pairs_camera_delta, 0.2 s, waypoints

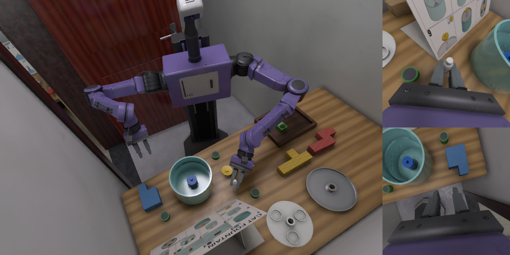R -208 113 963, 27 83 49, -92 37 -12, 32. L 193 248 944, -28 95 14, -87 -31 39, 18. Base. Camera 983, -14 -60 -79

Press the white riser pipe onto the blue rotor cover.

R: position x=+0 y=+0 z=+0 | L: position x=-7 y=-25 z=-32 rotation rx=+0.1 ry=+0.3 rz=+0.4 grip=-17
